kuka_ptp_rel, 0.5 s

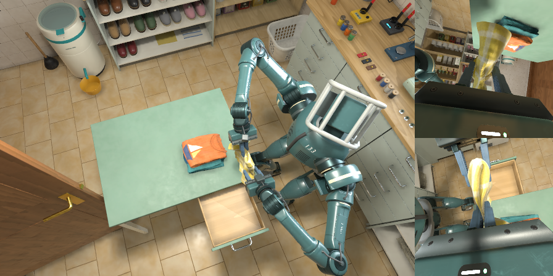R joints 138 36 -115 109 -34 54 -35, 383 -14 1093, 0 57 -82, 100 2 2, 5. L joints 93 59 -74 120 -54 55 149, 380 65 1066, 2 -82 -57, 100 2 0, 40. Torso joints 316. Base. Camera 658 326 2184, -12 -38 -92, -96 29 0

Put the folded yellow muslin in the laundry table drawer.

R: GRIP(6.6)
L: GRIP(25.8)
